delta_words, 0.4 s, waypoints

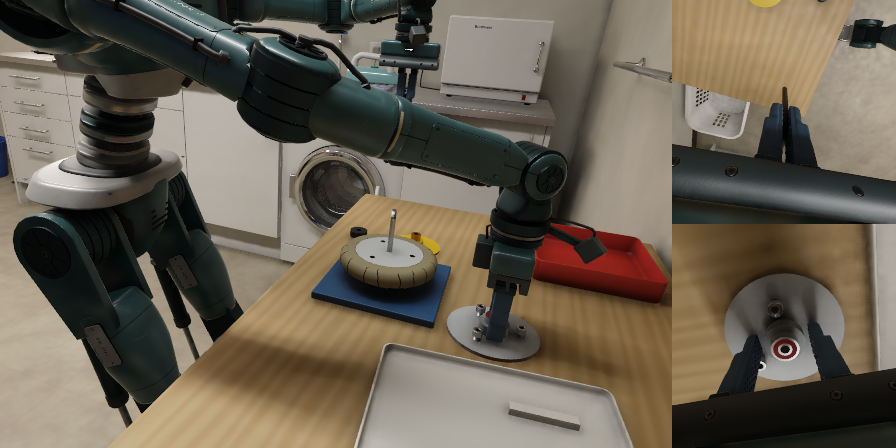R 239 349 537, 0 100 -1, -35 -1 -94, 48. L 146 137 963, 0 100 -1, -96 0 27, 5. Base. Camera 371, 2 38 92, 100 -6 0

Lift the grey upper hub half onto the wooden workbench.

R left 16 up 109 away 1 tipaway 1 cw 5 tipright 1 close 12 L right 0 close 5 B500500500
